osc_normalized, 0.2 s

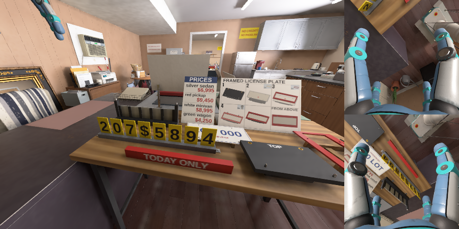R 402 -118 494, 0 0 -100, 0 100 0, 126, tips 0 -73 123, 72 0 123, 0 72 123, -72 0 123. L 438 326 421, 0 0 -100, 0 -100 0, 126, tips 0 73 123, 73 0 123, 0 -73 123, -73 0 123. Base. Head 4 25. Camera 168 6 360, 90 6 -42, 6 -100 0

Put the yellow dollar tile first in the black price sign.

[-0.016, 0.000, 0.005, 0.000, 0.000, 0.000, -1.00, 0.000, 0.000, 0.000, 0.000, 0.000, 0.000, 0.000, 0.000, 0.000, 0.000, 0.000, 0.000, -0.015, 0.000, 0.006, 0.000, 0.000, 0.000, -1.00, 0.000, 0.000, 0.000, 0.000, 0.000, 0.000, 0.000, 0.000, 0.000, 0.000, 0.000, 0.000, 0.088, -0.001, -0.005, 0.000, 0.000]
